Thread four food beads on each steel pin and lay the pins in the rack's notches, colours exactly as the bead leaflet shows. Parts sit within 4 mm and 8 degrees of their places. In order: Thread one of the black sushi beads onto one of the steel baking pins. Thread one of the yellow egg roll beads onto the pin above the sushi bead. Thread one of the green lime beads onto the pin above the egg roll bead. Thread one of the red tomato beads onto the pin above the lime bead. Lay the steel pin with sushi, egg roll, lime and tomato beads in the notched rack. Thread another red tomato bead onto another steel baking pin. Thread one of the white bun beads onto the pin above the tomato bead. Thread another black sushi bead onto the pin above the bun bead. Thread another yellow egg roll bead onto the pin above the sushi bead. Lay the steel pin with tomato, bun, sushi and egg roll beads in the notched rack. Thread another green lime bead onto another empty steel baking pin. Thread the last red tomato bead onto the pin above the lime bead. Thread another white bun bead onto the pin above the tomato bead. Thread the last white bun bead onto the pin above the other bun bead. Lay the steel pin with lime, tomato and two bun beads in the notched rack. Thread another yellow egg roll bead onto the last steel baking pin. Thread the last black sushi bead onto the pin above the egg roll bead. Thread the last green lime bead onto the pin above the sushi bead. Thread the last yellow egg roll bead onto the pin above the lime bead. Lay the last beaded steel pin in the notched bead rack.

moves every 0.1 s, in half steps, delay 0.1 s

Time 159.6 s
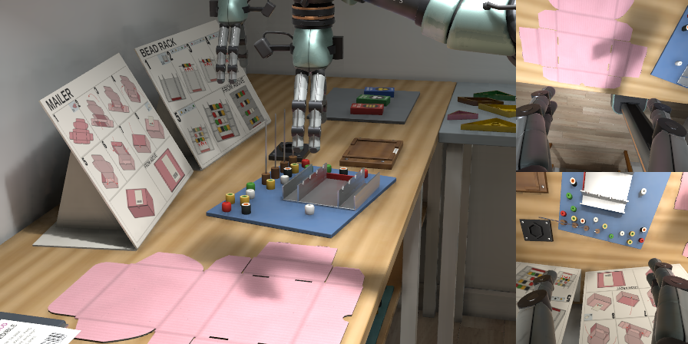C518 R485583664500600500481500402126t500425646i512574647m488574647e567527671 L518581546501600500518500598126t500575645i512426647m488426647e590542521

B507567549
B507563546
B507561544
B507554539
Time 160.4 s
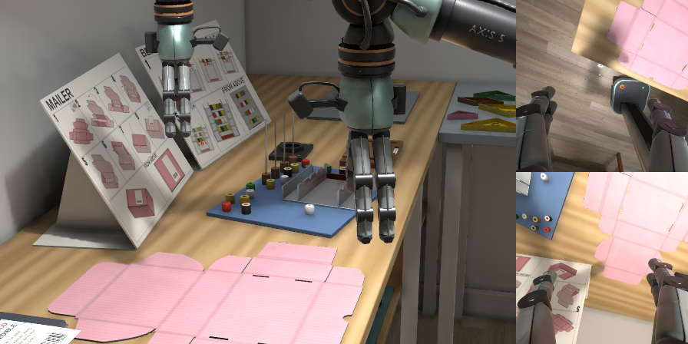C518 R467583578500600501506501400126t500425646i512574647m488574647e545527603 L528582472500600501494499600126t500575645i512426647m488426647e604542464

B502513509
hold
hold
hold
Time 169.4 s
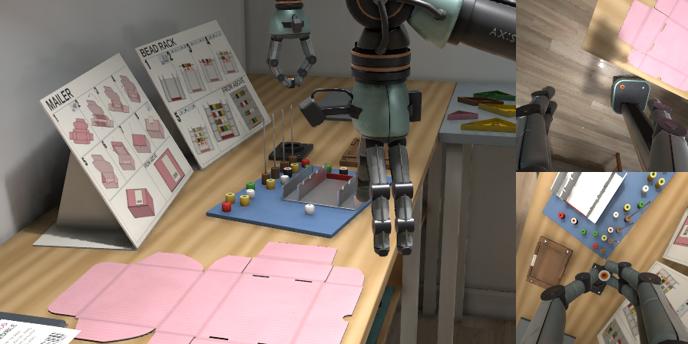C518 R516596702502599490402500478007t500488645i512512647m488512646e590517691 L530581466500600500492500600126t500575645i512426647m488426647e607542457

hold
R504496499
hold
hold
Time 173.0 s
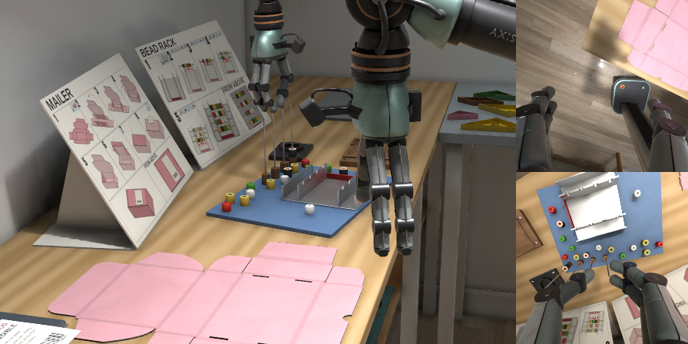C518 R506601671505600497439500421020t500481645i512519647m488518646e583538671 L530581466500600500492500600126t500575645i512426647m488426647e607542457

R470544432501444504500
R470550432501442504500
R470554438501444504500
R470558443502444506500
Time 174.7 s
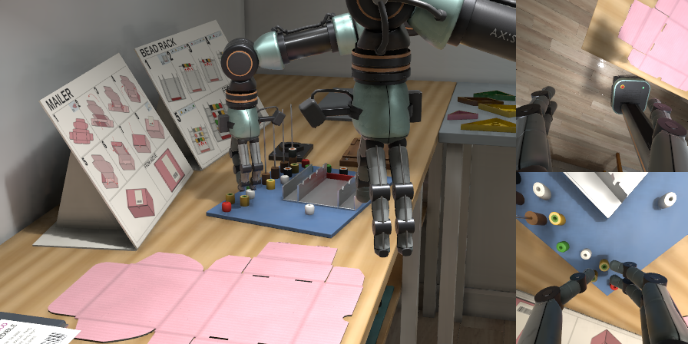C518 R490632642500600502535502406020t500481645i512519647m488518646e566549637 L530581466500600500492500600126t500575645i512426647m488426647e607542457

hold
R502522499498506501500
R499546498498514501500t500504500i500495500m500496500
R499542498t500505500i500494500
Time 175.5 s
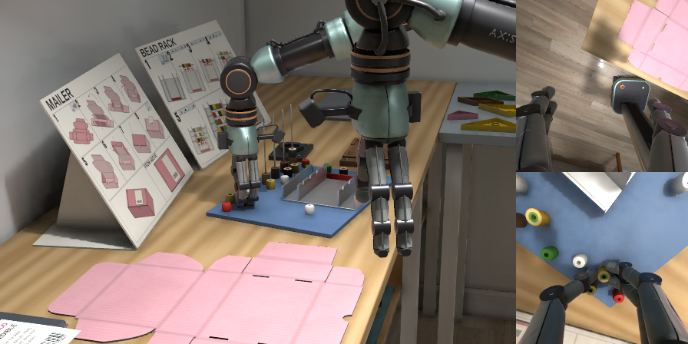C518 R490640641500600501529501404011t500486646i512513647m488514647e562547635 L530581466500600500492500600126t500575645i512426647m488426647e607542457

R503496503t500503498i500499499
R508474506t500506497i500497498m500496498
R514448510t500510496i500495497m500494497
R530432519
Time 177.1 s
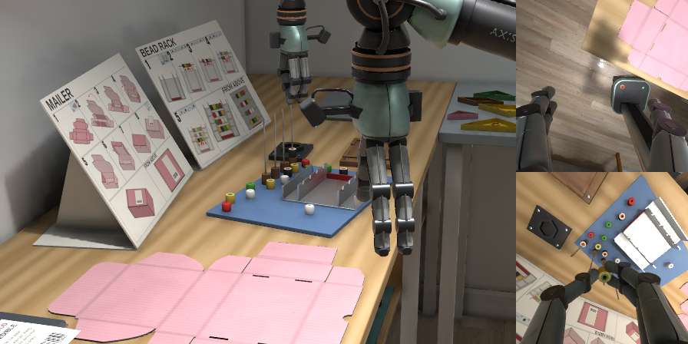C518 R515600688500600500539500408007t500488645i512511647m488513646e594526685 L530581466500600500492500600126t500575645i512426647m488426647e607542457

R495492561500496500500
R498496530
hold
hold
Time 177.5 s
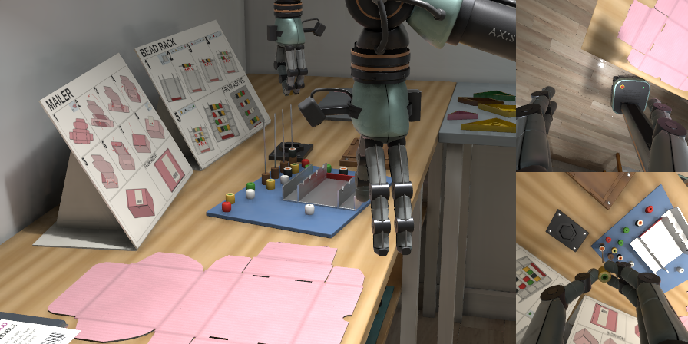C518 R514600699500600499541499409007t500488645i512511647m488513646e591521689 L530581466500600500492500600126t500575645i512426647m488426647e607542457

hold
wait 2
R501498497
hold
hold
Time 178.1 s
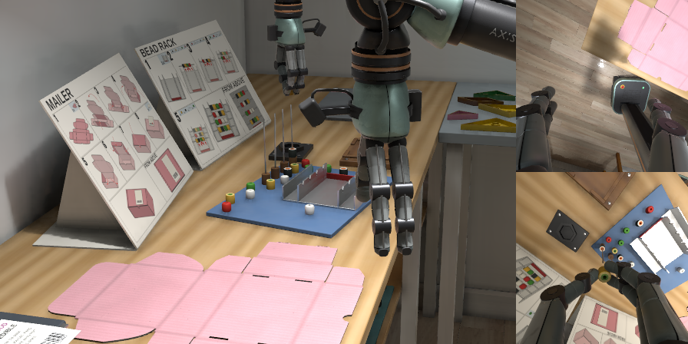C518 R514600699500600499541500409007t500488645i512511647m488513646e591521689 L530581466500600500492500600126t500575645i512426647m488426647e607542457

Rt500507498m500493497
hold
R504500499
R505514502497500499500
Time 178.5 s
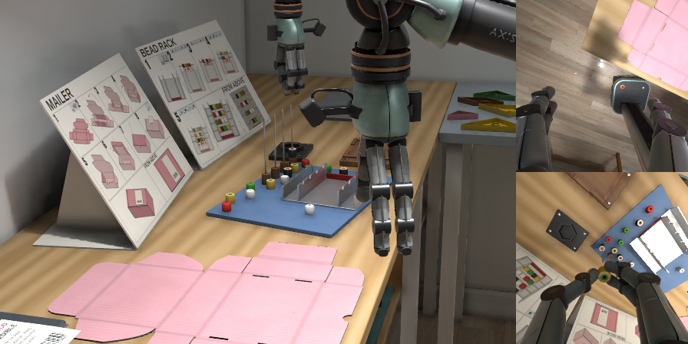C518 R514600699500600499541500409007t500488645i512511646m488513646e591521688 L530581466500600500492500600126t500575645i512426647m488426647e607542457

R508526504
R507524502497500499500
R504518501
R502516499
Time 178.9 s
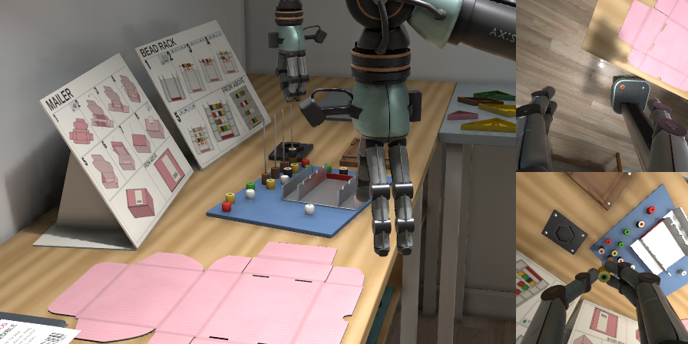C518 R515604699501600498541498409007t500487645i512511646m488512646e590524686 L530581466500600500492500600126t500575645i512426647m488426647e607542457

R502520499
R503538501
R504558501
R504570501
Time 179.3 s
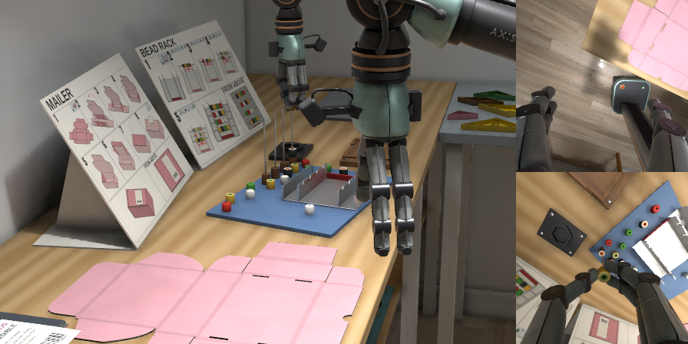C518 R515610700501600498541497409007t500487645i512511646m488512646e589528683 L530581466500600500492500600126t500575645i512426647m488426647e607542457

R504570501t500506497i500495498m500495498
R506560500t500502499i500498499m500498499
R506544500t500499500i500501500m500501500
R504522499t500498500i500502500m500502500
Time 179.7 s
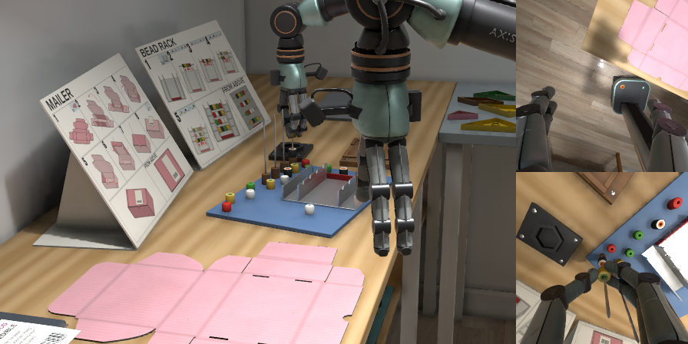C518 R516623700501600497541497409007t500487645i512511646m488513646e584535675 L530581466500600500492500600126t500575645i512426647m488426647e607542457

Rt500497500i500504500m500503500
R502498499t500496500i500505500m500504500
Rt500495500i500505500m500505500
Rm500503500
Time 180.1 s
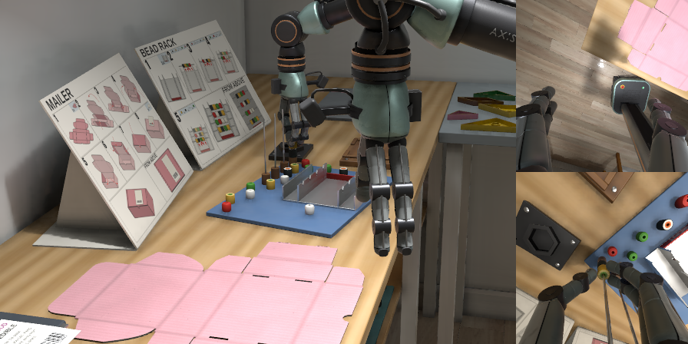C518 R516628700501600497541497409013t500484646i512514647m488515646e583536674 L530581466500600500492500600126t500575645i512426647m488426647e607542457

Rt500498500
R501498502
hold
hold
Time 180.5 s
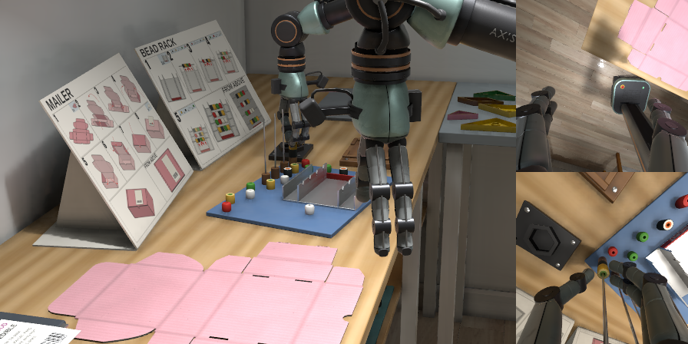C518 R516628700501600498541498409021t500480646i512518647m488519646e583536674 L530581466500600500492500600126t500575645i512426647m488426647e607542457

hold
R502464499
R502428499
R503404501
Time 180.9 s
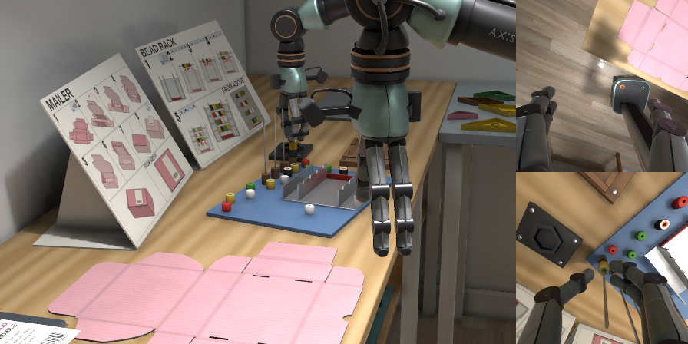C518 R516626700501600498541498409021t500480646i512518647m488519646e584535675 L530581466500600500492500600126t500575645i512426647m488426647e607542457

R506400500
R516408490
R529438480
R543496471498502501500
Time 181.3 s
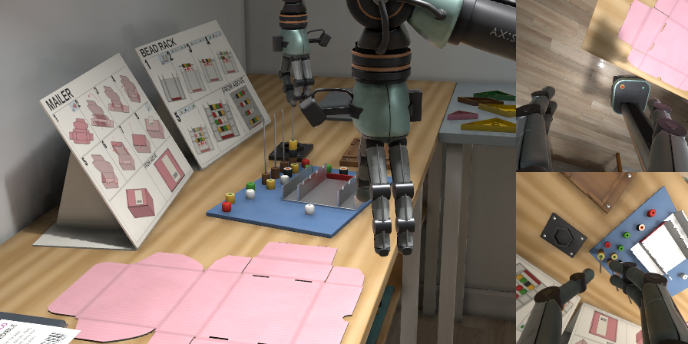C518 R518604699500600498541498409021t500480646i512518647m488519646e592524687 L530581466500600500492500600126t500575645i512426647m488426647e607542457

R551548464498508501500
R550572466500528500500
R544574468502546499500
R536574475502554499500
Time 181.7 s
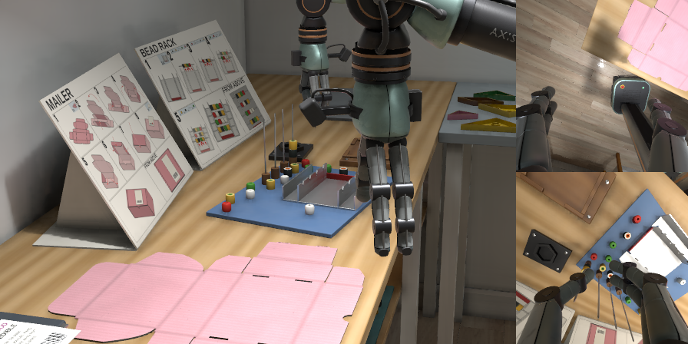C518 R528614692500600498527498404021t500480646i512518647m488519646e600523688 L530581466500600500492500600126t500575645i512426647m488426647e607542457

R531572479503554501500
R524564483503546501500
R516550490502534499500
R507528496500520500500
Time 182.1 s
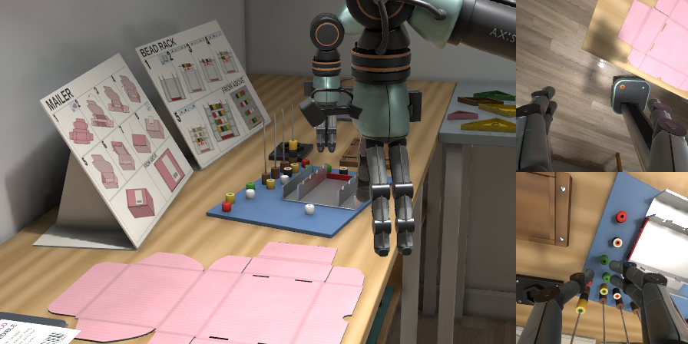C518 R534629688500600500491500400021t500480646i512518647m488519646e604533680 L530581466500600500492500600126t500575645i512426647m488426647e607542457

hold
hold
hold
R501522502502498499500
R501546502t500504500i500496500m500497500
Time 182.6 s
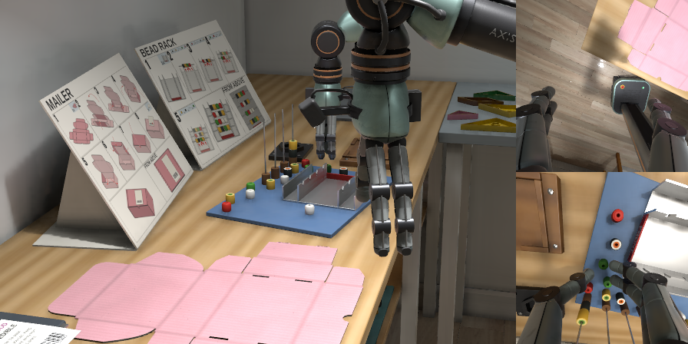C518 R534631687500600500485500401021t500480646i512518647m488519646e603535677 L530581466500600500492500600126t500575645i512426647m488426647e607542457

R499542498500498500500t500505500i500495500m500496500
R499524498t500505500i500495500
R502510499t500505500i500495500m500496500
Rt500505500i500495500m500496500
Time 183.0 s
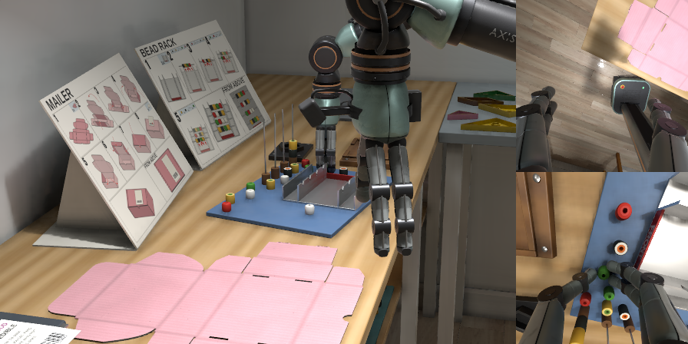C518 R534640687500600500486500401013t500485646i512514647m488515646e600540671 L530581466500600500492500600126t500575645i512426647m488426647e607542457

Rt500501500i500499500
R503494501t500503499i500498499m500499500
R501466502501496502500t500506497i500496498m500497498
R495432504501492502500t500509496i500493497m500495498
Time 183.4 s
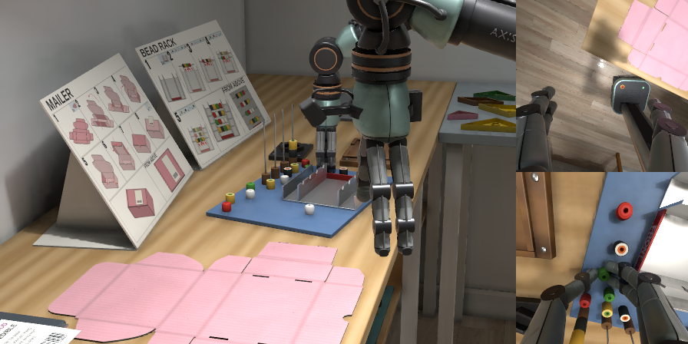C518 R534640688500600500486500401010t500486646i512512647m488514647e600540672 L530581466500600500492500600126t500575645i512426647m488426647e607542457

R488406508500478500500
R479398513499462498500t500508497m500494498
R466396518499456498500
R457400521500456500500
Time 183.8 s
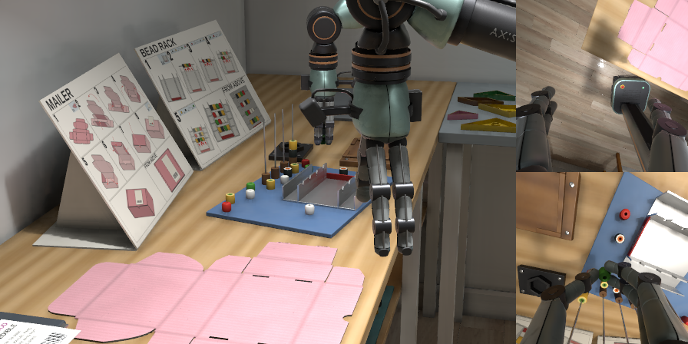C518 R532624689500600501499501400007t500488645i512511646m488514646e603529683 L530581466500600500492500600126t500575645i512426647m488426647e607542457

R448402528500456500500
R447416531500458500500
R451448529500466500500
R461478522500476500500
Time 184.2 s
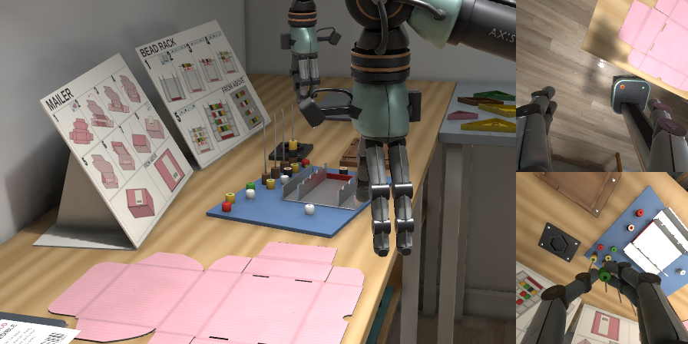C518 R520601695500600501535501406007t500488645i512512646m488514646e596518691 L530581466500600500492500600126t500575645i512426647m488426647e607542457

R479494512
R495498504500496500500
hold
hold
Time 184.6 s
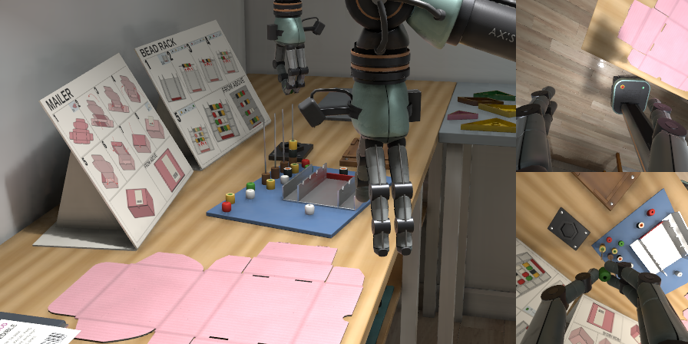C518 R514599699500600500546500411007t500488645i512512646m488514646e591521689 L530581466500600500492500600126t500575645i512426647m488426647e607542457

hold
hold
R507516508493502504500
R513532514487502506500
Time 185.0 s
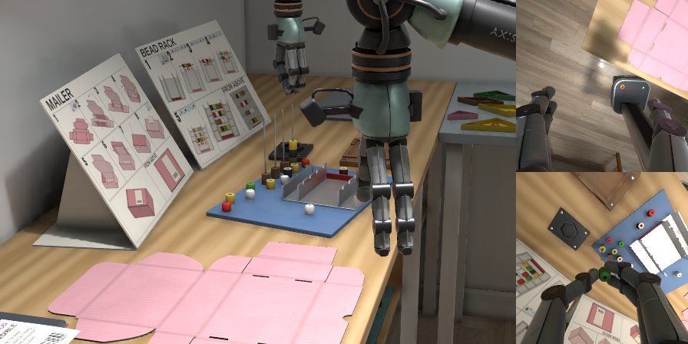C518 R514599699500600501546500411007t500488645i512512646m488514646e591521689 L530581466500600500492500600126t500575645i512426647m488426647e607542457

R512530511
R506520504
R502514499
R501522497
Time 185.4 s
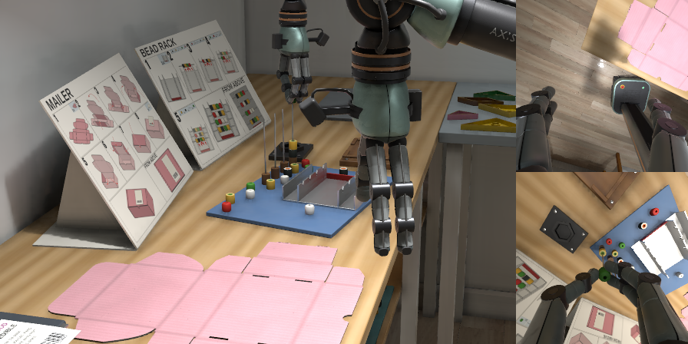C518 R516605701497600495545497411007t500488645i512512646m488514646e592523688 L530581466500600500492500600126t500575645i512426647m488426647e607542457

R501548497
R501574497t500505498i500495498m500495498
R503582497t500502499i500498499m500498499
R501566497t500499500i500501500m500501500
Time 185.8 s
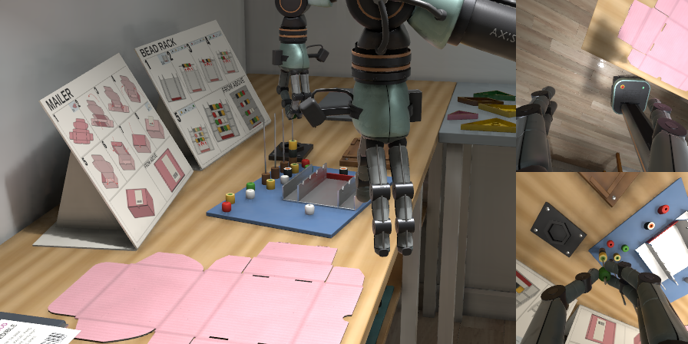C518 R516616700497600495545496411007t500488645i512512646m488514646e589530682 L530581466500600500492500600126t500575645i512426647m488426647e607542457

R503540497t500498500i500502500m500502500
Rt500497500i500504500m500504500
Rt500496500i500504500m500505500
Ri500504500m500504500
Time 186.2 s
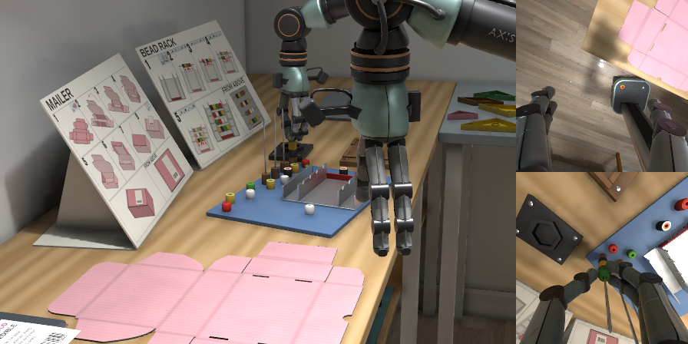C518 R516625700497600495545497411012t500486645i512514646m488516646e585535676 L530581466500600500492500600126t500575645i512426647m488426647e607542457

Rt500497500i500503500m500501500
Rt500498500
R500482500t500498500
R500452500i500501500
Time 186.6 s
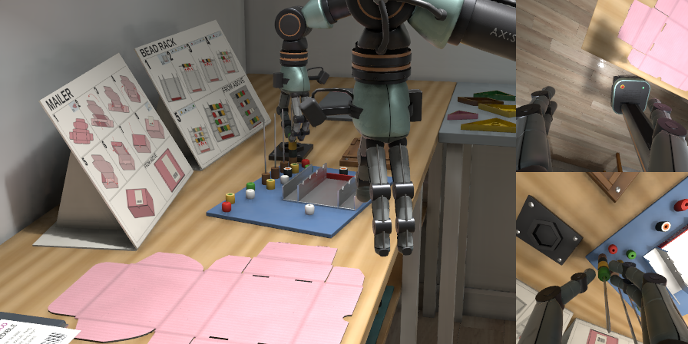C518 R516625700497600495545497411019t500482645i512517646m488519646e585535676 L530581466500600500492500600126t500575645i512426647m488426647e607542457

R503424501
R504404501498500501500
R513406495
R527426487500496500500
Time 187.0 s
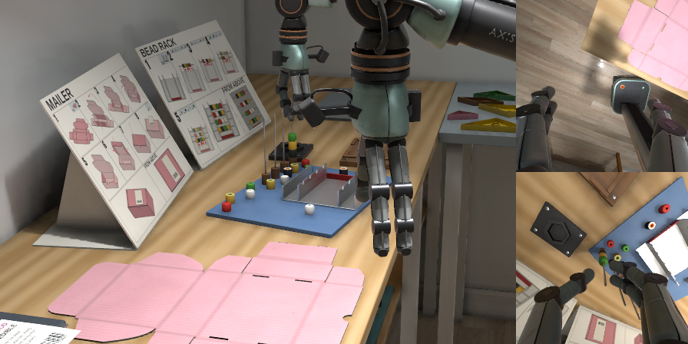C518 R516611700497600495545497411021t500481645i512518647m488518646e591526685 L530581466500600500492500600126t500575645i512426647m488426647e607542457

R545462472501490497500
R564506459501484497500
R575536453502482499500
R579550452504480499500
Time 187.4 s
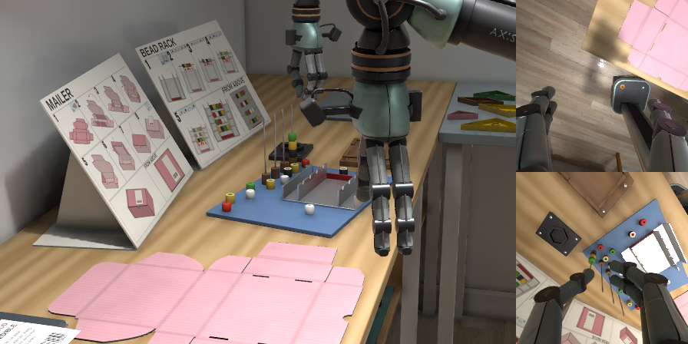C518 R525603695498600496551498414021t500481645i512518647m488518646e599512694 L530581466500600500492500600126t500575645i512426647m488426647e607542457

R577558455504480499500
R572564456504480499500
R565566461502484499500
R561572462502490499500
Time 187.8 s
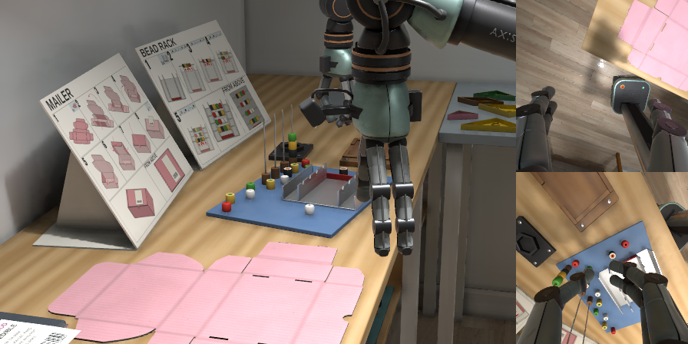C518 R541615685499600499563500422021t500481645i512518647m488518646e609515692 L530581466500600500492500600126t500575645i512426647m488426647e607542457

R549566471
R531552479
R518534490
hold
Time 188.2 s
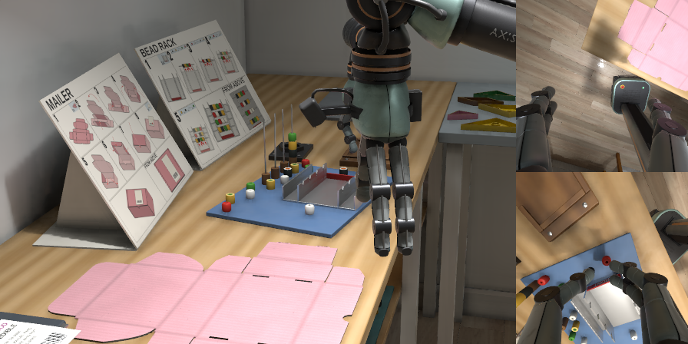C518 R551629679500600500566500425021t500481645i512518647m488518646e617527682 L530581466500600500492500600126t500575645i512426647m488426647e607542457

R503502501
hold
hold
R500524500
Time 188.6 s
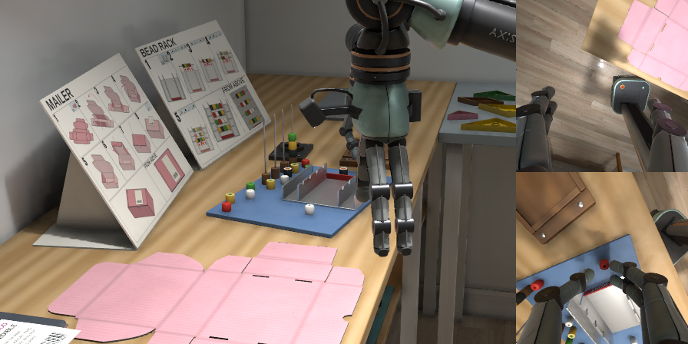C518 R552632678500600500566500425021t500481645i512518647m488518646e618529681 L530581466500600500492500600126t500575645i512426647m488426647e607542457

R499546498t500504500i500496500m500497500
R501542497499500498500t500505500i500495500m500496500
R502524499t500505500i500495500
R502512499t500505500i500495500m500496500
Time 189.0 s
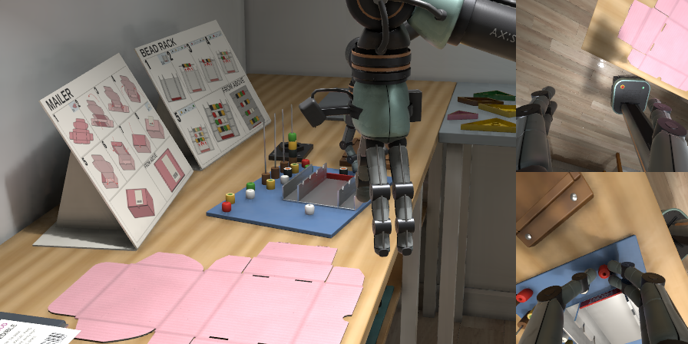C518 R551639678501600499566499425014t500484645i512515647m488516646e616535675 L530581466500600500492500600126t500575645i512426647m488426647e607542457

Rt500505500i500495500m500496500
Rt500501500i500499500m500501500
R501496502t500504498i500497498m500498499
R494470506t500507496i500495497m500496498
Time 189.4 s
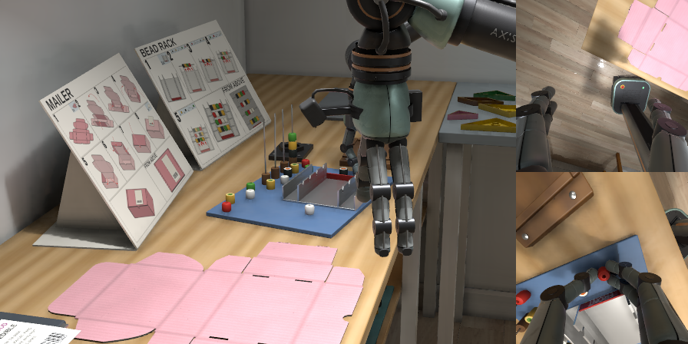C518 R551640678500600500566500425011t500486646i512513647m488515647e616536674 L530581466500600500492500600126t500575645i512426647m488426647e607542457

R481440513m500495498
R464420519t500504499i500497499
R448414528t500503499i500497499
R438416534t500504499i500496499
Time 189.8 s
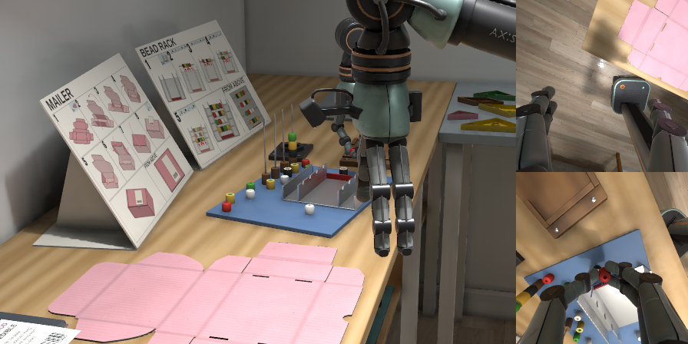C518 R545627681500600500566500425008t500488645i512512646m488514646e614529681 L530581466500600500492500600126t500575645i512426647m488426647e607542457

R432420536t500505498
R428422537m500496499
R430426537t500506498i500495499m500495499
R427428540
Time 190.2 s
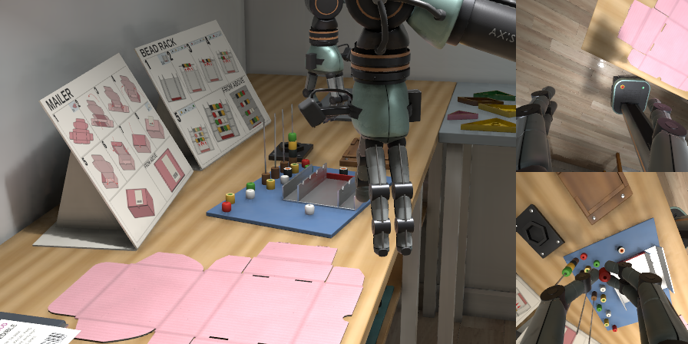C518 R530610690501600500566499425007t500488645i512512646m488513646e604520690 L530581466500600500492500600126t500575645i512426647m488426647e607542457

R431436538t500506498i500494498
R443458530t500507497m500495498
R457478523t500506498i500494498
R480492511
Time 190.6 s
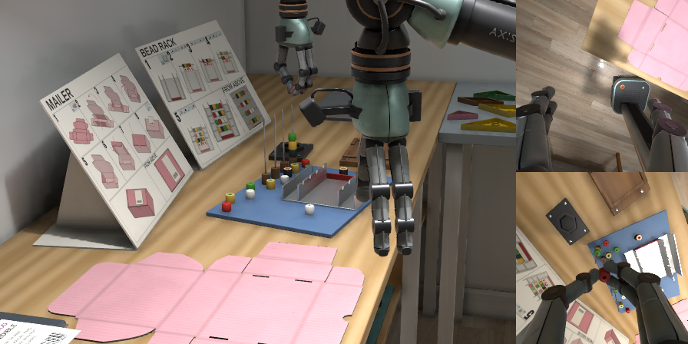C518 R517599697501600499566499425005t500489644i512511646m488512646e593519690 L530581466500600500492500600126t500575645i512426647m488426647e607542457

hold
hold
hold
hold
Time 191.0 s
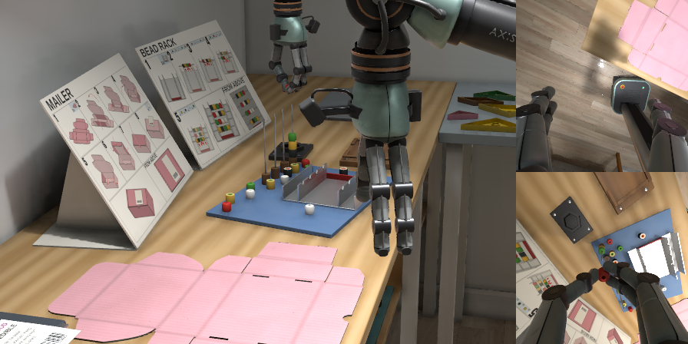C518 R514599698501600499566499425004t500489645i512510646m488512646e591521689 L530581466500600500492500600126t500575645i512426647m488426647e607542457

R506518506501500502500
R510534511
R509532508501498502500
R504520501
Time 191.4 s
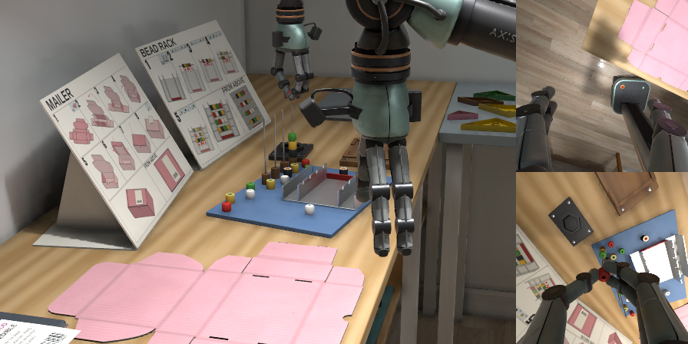C518 R515602699500600500566500425004t500489645i512510646m488512646e591523688 L530581466500600500492500600126t500575645i512426647m488426647e607542457

R504514499
R502520499
R502540499
R502558499t500505498i500497499
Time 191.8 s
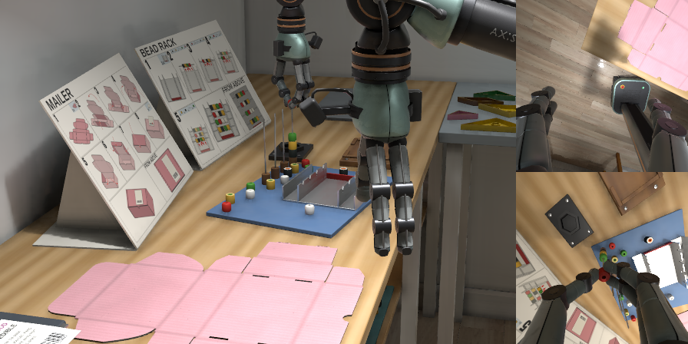C518 R516607700499600500567500426005t500489645i512510646m488512646e591526685 L530581466500600500492500600126t500575645i512426647m488426647e607542457

R502560499t500502499i500499499m500498499
R504548499t500499500i500501500m500501500
R504526499t500498500i500502500m500502500
Rt500497500i500503500m500503500
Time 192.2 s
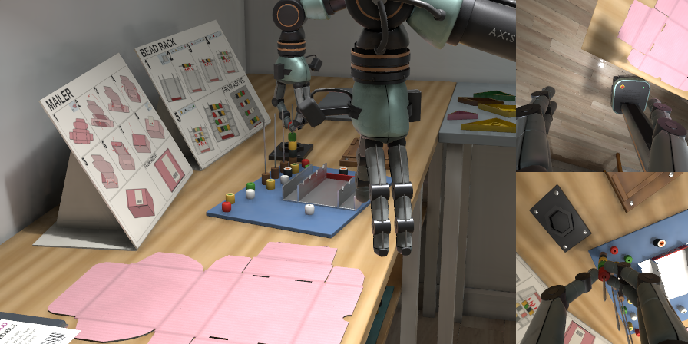C518 R516620700500600500567500426008t500488645i512511646m488513646e588533678 L530581466500600500492500600126t500575645i512426647m488426647e607542457

Rt500496500i500504500m500504500
Rt500494500i500506500m500506500
Rm500504500
Rm500501500
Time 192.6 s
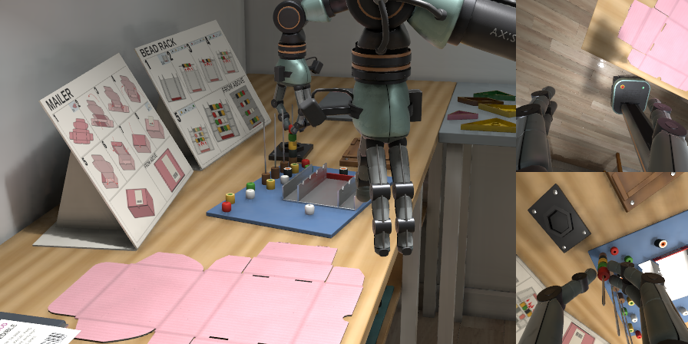C518 R516621700499600500567500426018t500482645i512516646m488518646e587534678 L530581466500600500492500600126t500575645i512426647m488426647e607542457

R500486500
R502454499
R503424501t500498500i500502500m500501501
R504404501500502500500
